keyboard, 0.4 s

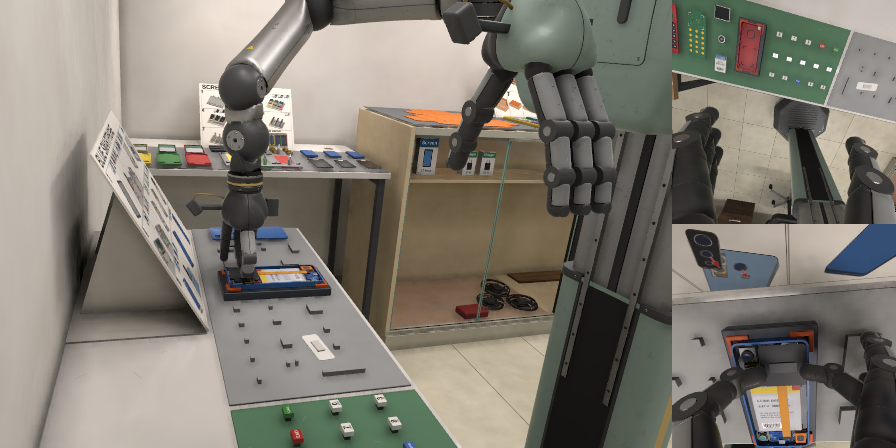R -129 391 916, 2 100 -2, -30 2 95, 29, tips 0 -25 129, 23 83 143, 0 22 131, -23 87 141. L 163 92 481, 0 100 0, -45 0 90, 126, tips 0 76 145, 23 -74 147, 0 -74 147, -23 -74 147. Base. Camera 1282, 3 30 95, 100 -9 0

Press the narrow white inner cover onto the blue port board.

R> r4 x2 thumb 0 2 0 index 0 16 -11 middle 0 -1 -1 ring 0 10 -7
